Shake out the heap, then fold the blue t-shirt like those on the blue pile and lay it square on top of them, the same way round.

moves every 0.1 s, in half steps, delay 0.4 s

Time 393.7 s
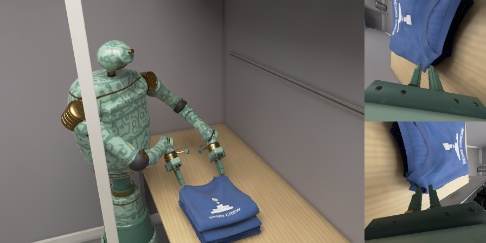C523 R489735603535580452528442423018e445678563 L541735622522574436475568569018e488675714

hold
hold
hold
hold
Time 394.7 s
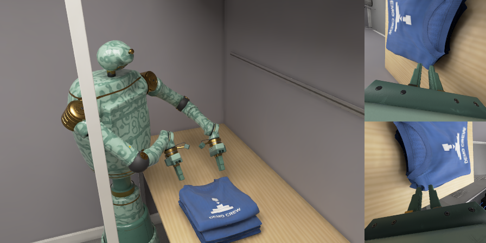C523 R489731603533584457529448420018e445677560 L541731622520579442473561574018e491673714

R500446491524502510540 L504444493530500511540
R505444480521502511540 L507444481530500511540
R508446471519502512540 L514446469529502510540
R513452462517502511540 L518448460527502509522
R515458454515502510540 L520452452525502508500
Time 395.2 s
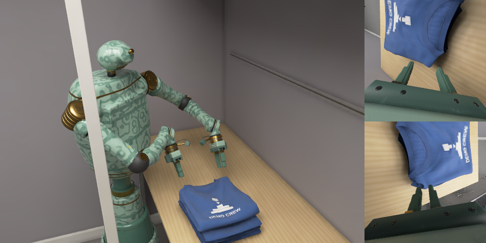C523 R488725603529589466530457415018e445676556 L541726623517586451471551581058e494671712

R514462451516502508540 L521458446521502506500
R515466449514502507540 L520462443520502505500
R516468450512502508514 L519466445520500505500
R515474458508502506500 L515472456515500505500
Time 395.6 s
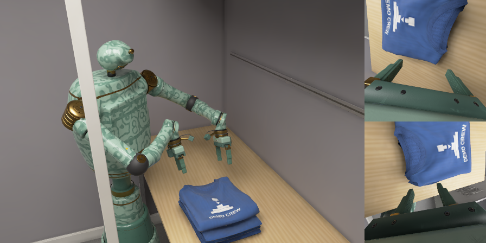C523 R491714596522595478532472410058e446672546 L544715616510595469469532589110e505668700

R509482469507502504500 L512480468510500503500
R504492484 L505490485
L500496496
L500498500500500500500
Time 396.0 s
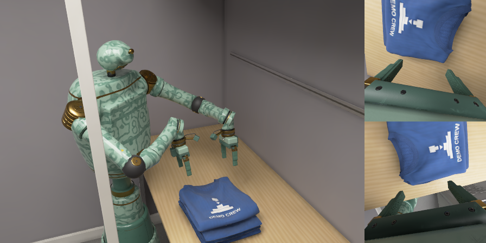C523 R494707586516598488532483407110e445668536 L548707604505599484468517593110e514662680

hold
hold
L497500501
R499510502e512482486 L497510501e503508504
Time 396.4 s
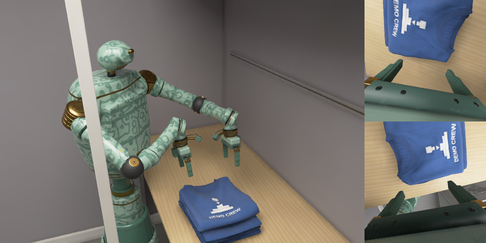C523 R495706583515598490532486406110e444667532 L549705601504599487468514594110e515660673

R499526502e525470472 L500526500e507520504
R499542497e529474470 L500544500e509530505
R499552497e525484477 L500552500e509536505
R500548500e522492484 L500548500e509536505
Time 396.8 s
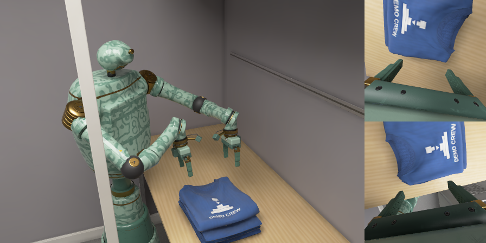C523 R495706583515598490532486406110e444667532 L549706601504599487468514594110e515660673

R497542501e520498488 L499542502e509536505
R498538499e521500490 L499538502e509534505
R500534500e520496492 L500536500e511532505
R500524500e523486494 L500524500e513526505
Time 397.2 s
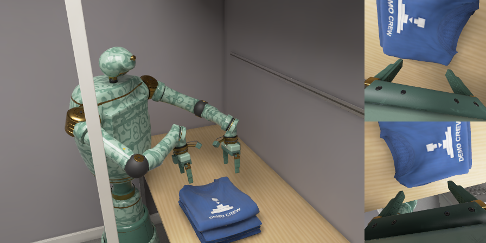C523 R495717583515598490532485406110e450662526 L549717601504599487468514594110e517668674

Re518476496 Le511512505
hold
hold
hold
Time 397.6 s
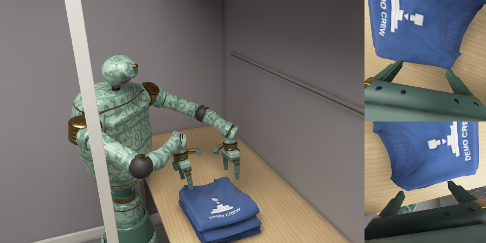C523 R495724583515598490532486406110e454661525 L550724601504599487468514594110e520674675

hold
R506504492501500503500 L499504493502500501500
R513506484503500504500 L499506484504500502500
R522510475504500504500 L498510472506500501500
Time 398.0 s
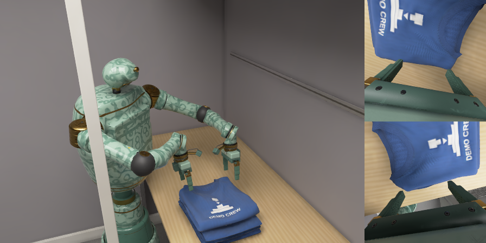C523 R495724583515598490532486406110e455658524 L549724601504599487468514594110e520674675

R528516472506498505500 L500516464506498501500
R529522470507498508500 L500522464508498502500
R528524472507498508500 L501524467510498503500
R524530474507498508500 L499528470510498503500
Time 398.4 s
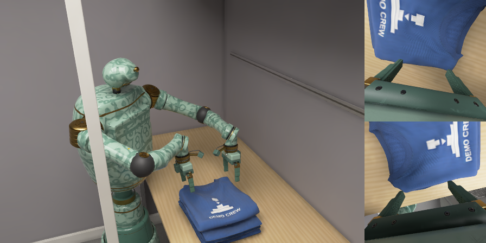C523 R498726580513599492532488406110e454660523 L549726598503599489468511594110e520675671

R522536480507498508500 L497536476510498503500
R513542491506500505500 L497544485508498502500
R507546499505500503500 L496548494504498500500
R502550501 L496548500
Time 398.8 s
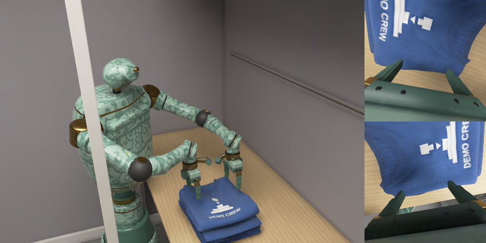C523 R504731573506600497535495406110e452665522 L550731590501600496466504594110e519675658

R502548501 L497546501
R499538502 L497538501
R499526502 L498528499
R500514500 L500514500
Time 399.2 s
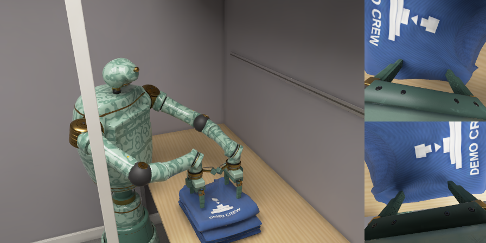C523 R506741572503600501535500406110e452671525 L549741588500600500465500594110e516679652

hold
hold
hold
hold
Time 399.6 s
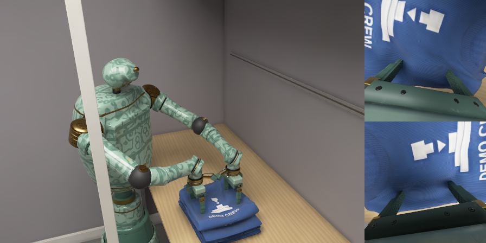C523 R506747572503600501535500406110e451674527 L549747588500600500465500594110e515681651

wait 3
R498512499 L499514502
R498516499 L499518502
R498516499 L497516501
hold
L499516502
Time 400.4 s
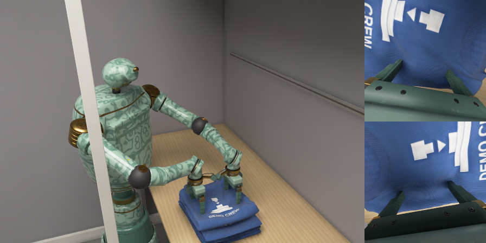C523 R506747572504600501535500406110e451675527 L549747588500600500465501594110e515681651

hold
R498514499
R500508500 L499508502
R498502499 L499502502
L499502502
hold
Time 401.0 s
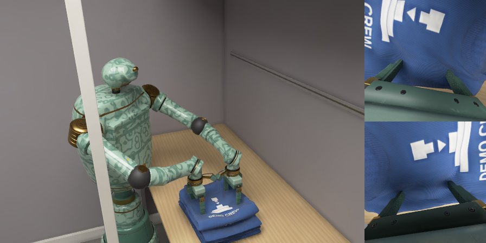C523 R506747572504600501535500406110e451675527 L549747588501600499465501594110e514681651

hold
hold
R500504496 L499504497
R501504494 L501504494
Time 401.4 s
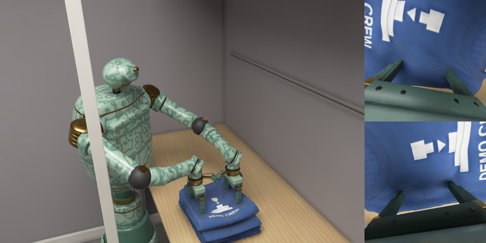C523 R506747572504600501535500406110e451675526 L549747588500600499465501594110e515681651

R501504489 L500504491
R502504487499500502500 L501504489
R502504487 L501504489
R502504487 L501504489
hold
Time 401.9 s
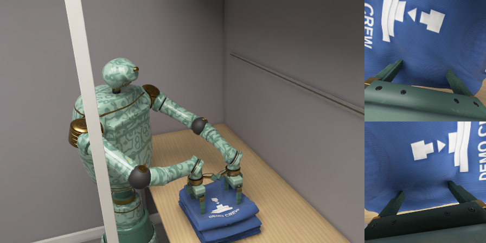C523 R506747572503600501535500406110e451675526 L549747587500600500465500594110e514681650

hold
hold
hold
R500492496 L501490498
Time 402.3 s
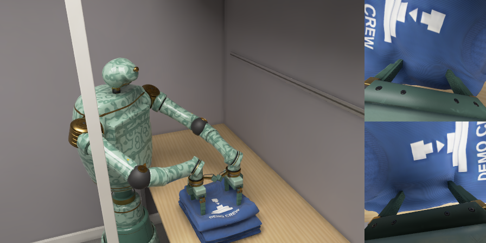C523 R507747570503600501535500406110e451674526 L549747586500600500465500594110e514680648

R500476496 L501476498
R502458496 L501458498
R500444500 L500444500
R497438501501500498500 L499438502
R495440502 L501438503
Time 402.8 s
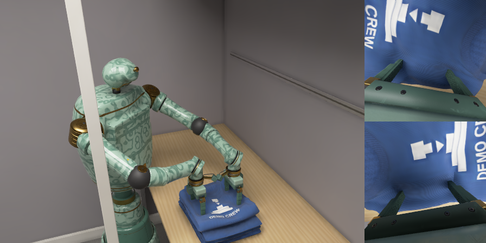C523 R507745569503600501535500406110e451673525 L550745586500600500465500594110e515679648

R492442503501500498500 L500440504
R489440504 L503440508
R486440506501502498500 L505442512
R482442509 L507442513501502503500
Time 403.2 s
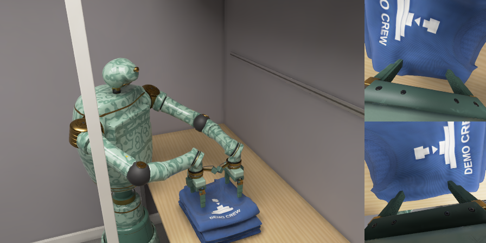C523 R507732570504600502535500406110e451666521 L550732586500600500465500594110e518675651

R479444510 L509444518
R478448511500500500500 L509448518
R479458510 L506458514
R483470507501502498500 L505470512
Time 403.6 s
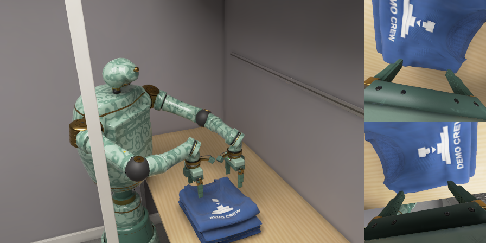C523 R504720571506600502534500406110e451658518 L551720588500600500465500594110e521669653

R492484503 L502482505
R497494501500500500500
hold
hold
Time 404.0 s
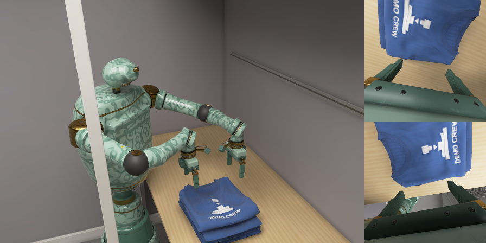C523 R500711573506600502534500406110e451652516 L552711591499600500466500594110e522665656

R505504487494500499460 L505504487496500496460
R511508470486500497460 L513508471489500490460
R516514450479502494460 L520514452480500486460
R522518439472502493460 L524520440475500483460
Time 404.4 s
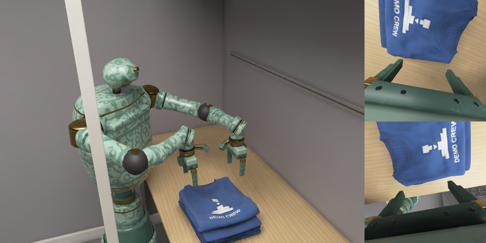C523 R500710573507600502534500406110e451651516 L553710591499600500466500594110e523664656

R522524435471502492460 L525526437472500479460
R522528435471502492460 L525530438472500479477
R521532437471502492460 L525532441472498479500
R521534441469500491460 L525532441472498479500
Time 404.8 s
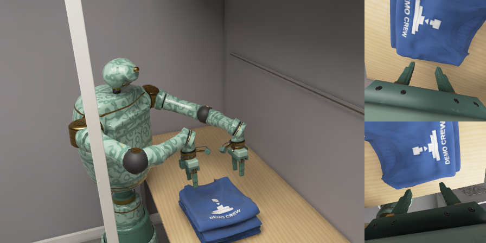C523 R503713563510599488533485407070e451650516 L557713582508599488466514593030e521668653

R520536443471500492470 L524534445472498479500
R519538445472502493500 L523538446471498481500
R518546446475502496500 L521544450475498483500
R516550450479502498500 L518546455480498487500
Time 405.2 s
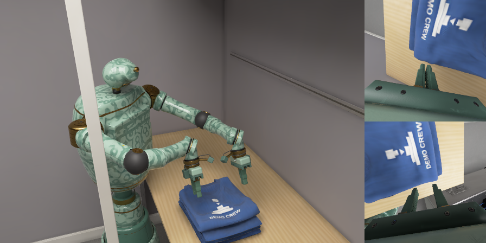C523 R507719551515594469530466411028e451651516 L562719571520594472469533589004e519673651

R513544462486502497500 L514542464485498490500
R508534475490502497500 L510530476488498492500
R504522488 L504520488
R501514498 L500516496
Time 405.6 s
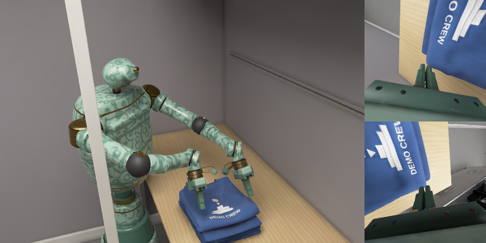C523 R512729538517585450528447420004e453658520 L567729559532584455473553580004e514680646

R499518502 L501518498498500499500
R498524499 L501522498
R499524497 L501524498
R501524498 L499524497
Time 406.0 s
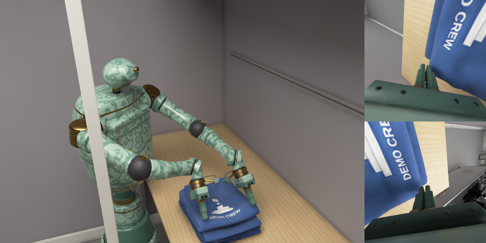C523 R513735534518582446526443422004e453661521 L568734555535580452474558577004e512681644

R501526498 L498526499
R498524499 L498524499
R498518499 L500520500
R500514500 L501514498
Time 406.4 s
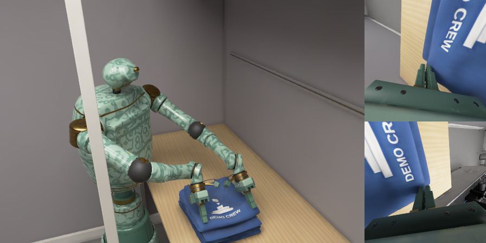C523 R513740534518582446526443422004e453665523 L569739555535580451475559577004e510683641

R500508500
L500502500
hold
hold
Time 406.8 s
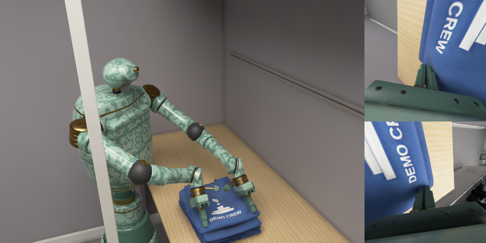C523 R513745534518582446526443422004e452668524 L569744554535580451475559577004e508683638

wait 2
R500506500 L500506500
R500512500 L500510500
hold
L500504500
hold
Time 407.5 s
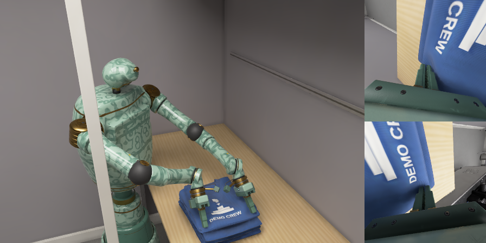C523 R513745534518582446526443422004e452668524 L569744554535580451475559577004e508683638

R498508499 L500504500
hold
hold
hold
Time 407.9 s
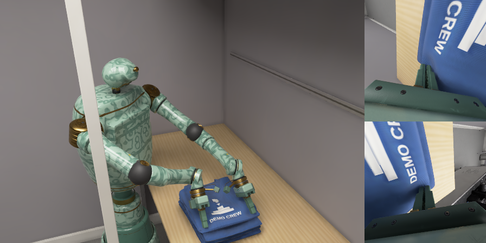C523 R514745534518582446526443422003e452669524 L569745555535580451475559577003e508683638

R498494499 L500490500
R500478500 L500472500
R499456502502500501500 L499450502502498501500
R496438507504498502500 L496434507504498502500
R492432516506498501500 L493430514506502505500e525474526
R492436525510500503500 L489434521509504509500
R491442536512500504500 L485442533512504511500
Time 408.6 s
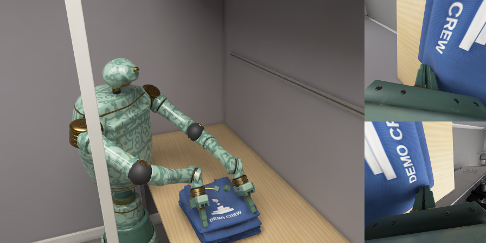C523 R514743534518582446526443422004e452666523 L569742554535580451474558577004e510683641

R487450543512500504500 L483450538512504511500
R490470529 L489470526508502506500
R495490511 L495488509
R499500502502500501500
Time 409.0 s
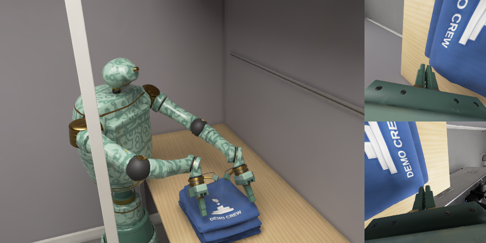C523 R512729538518585451528448419004e452657519 L567727558531584455473553580004e515678647

R500500500
L499498502
hold
hold
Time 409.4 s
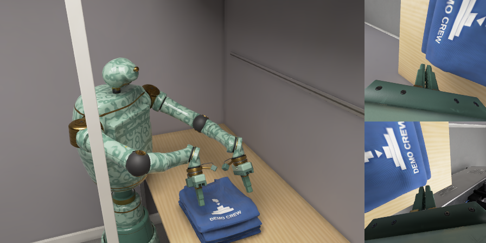C523 R511724543517588455529452417004e452655519 L565722563528587459472548583004e516677649

R491482522506500501540 L491484522506502505540
R483466547514500503540 L482468545512502511540
R480458562516500504540 L477460558514502512540
R479462563518500505540 L476464560516502513540
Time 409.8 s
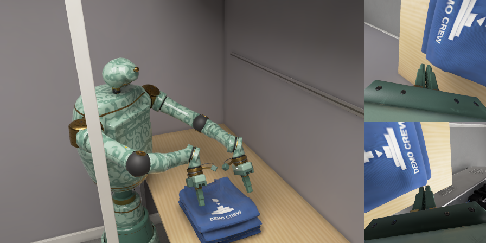C523 R511724543517588455529452417004e452655519 L565722563528587459472548583004e516677649

R479466563518500505540 L478468561516502513540
R479470563518500505540 L478470561516504513535
R477472567516500504540 L475474563516504513500
R476476569516498504540 L473476567514502512500
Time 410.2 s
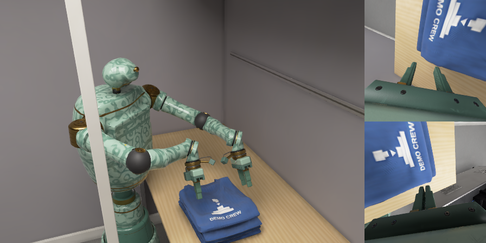C523 R507717553515592464530461413004e453650519 L562716572521591466470540587061e519674656

R476480569516498504536 L474482570514502512500
R477486567516500504500 L475486566514502512500
R481490555513500505500 L479492554513502509500
R485494539510500503500 L484496541510502507500
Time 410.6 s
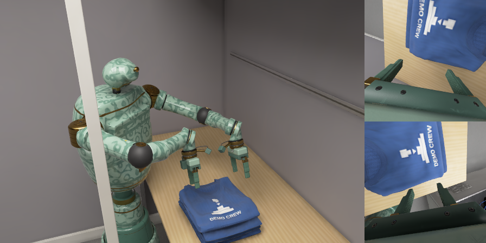C523 R503711567513596476531473409084e455646522 L557710585513596476468527591110e522670665

R492498521 L491498522
R496500507
hold
hold
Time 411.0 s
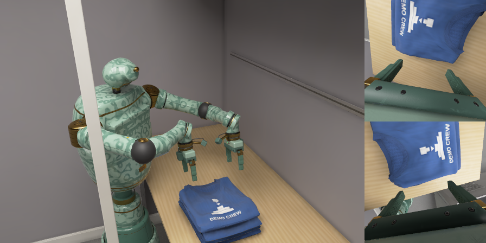C523 R499708578510598485532482407110e457645525 L552708596507598483468518593110e523668672

R500498500
R500490500e499480502 L499490502e501486503
R498476499e497450505 L499474502e499468502
R498462499e495428509 L497460501e496452503
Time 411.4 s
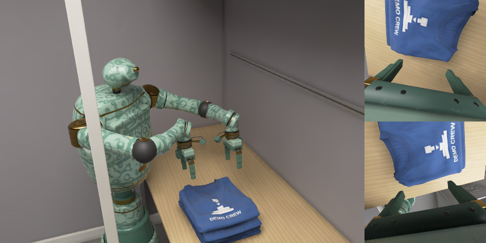C523 R498708581510599487532484407110e458645526 L552708599505599485468516594110e523667673

R497450501e495422511 L496450500e496444500
R499442502e493420510 L497442501e497440501
R500448500e494432508 L500450500e496448500
R498458499e494444508 L500458500e496454500
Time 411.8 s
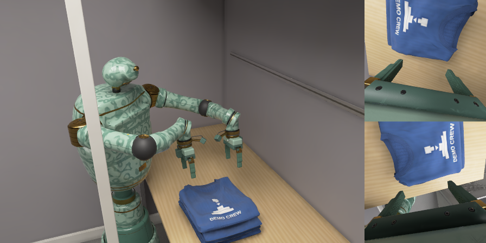C523 R498704581510599487532484407110e457636527 L552704599505599485468516594110e523661674

R498462499e495448506 L500462500e496458500
R500464500e496454507 L500462500e496460500
R500464500e496456507 L498464499e496462500
R500464500e497456505 L497466501e496464500
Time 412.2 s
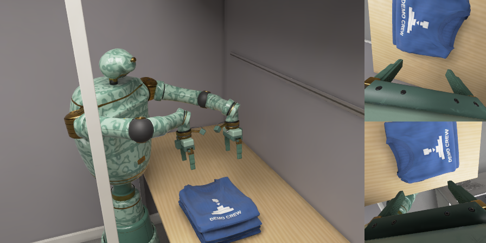C523 R498693581510599487532484407110e456621529 L551693599505599485468516594110e522649674

R500462500e496452504 L500462500e496462500
R498462499e496452507 L500464500e496460500
R497466501e497454505 L500468500e496462500
R499478502e499464506 L499478502e496470500
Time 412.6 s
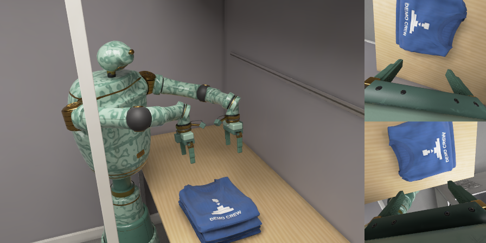C523 R498687581510599487532484407110e455613530 L551686599505599485468516594110e522643673

R500490500e500480504
Re501494503
hold
hold
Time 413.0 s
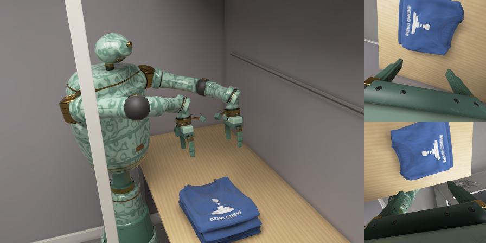C523 R498678581510599487532484407110e454601531 L551678599505599485468516594110e520633673

hold
hold
hold
hold
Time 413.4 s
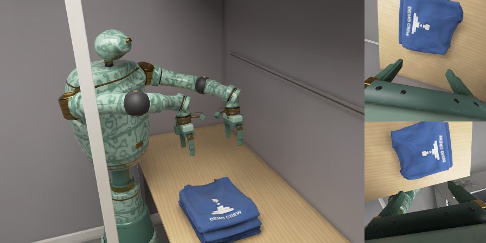C523 R498678581510599487532484407110e454601531 L552678599505599485468515594110e520633673

hold
hold
hold
hold
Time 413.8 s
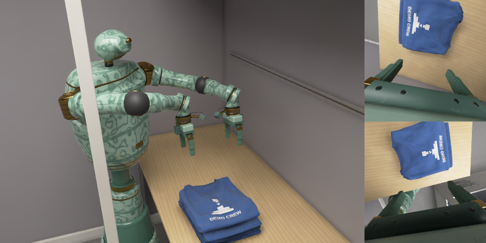C523 R498678581510599487532484407110e454601531 L551678599505599485468516594110e520632673

hold
hold
hold
hold
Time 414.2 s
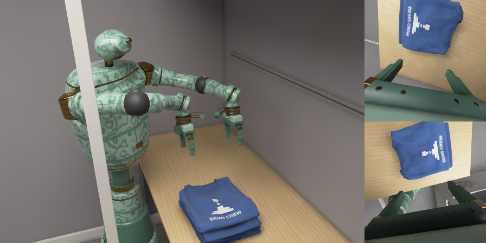C523 R498678581510599487532484407110e454601531 L551678599505599485468516594110e520632673

done
